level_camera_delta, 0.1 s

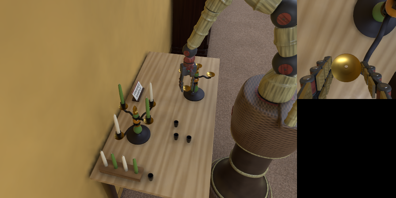R 197 987 1107, 0 100 0, 98 0 19, 53. Base. Camera 1177, -4 70 71, 100 5 0

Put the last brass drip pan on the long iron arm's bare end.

R509500497500500500494 B500500500
